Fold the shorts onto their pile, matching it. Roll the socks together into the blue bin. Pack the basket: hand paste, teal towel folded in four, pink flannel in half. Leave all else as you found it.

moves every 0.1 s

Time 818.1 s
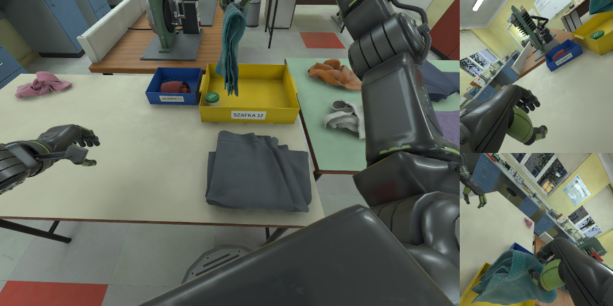C554 R497543397476596514405474515009t514536623i521561625m504561625r487558622l473558610e565538333 L404597320495597525521526406040t515481624i521426626m504426625r487425622l473424609e366556222 E478554

hold
hold
hold
hold
hold
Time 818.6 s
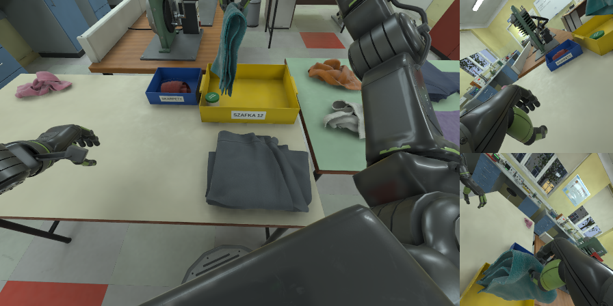C554 R497543397476596514405474515009t514536623i521561625m504561625r487558622l473558610e565538333 L403597320495597525521526406040t515481624i521426626m504426625r487425622l473424609e366556222 E478554

hold
hold
hold
hold
hold
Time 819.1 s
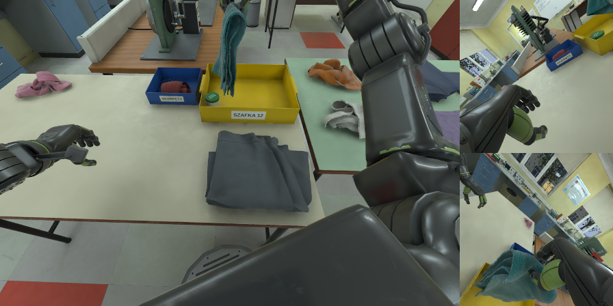C554 R497543397477596514405474515009t514536623i521561625m504561625r487558622l473558610e565538333 L403597320495597525521526406040t515481624i521426626m504426625r487425622l473424609e366556222 E478554

hold
hold
hold
hold
hold
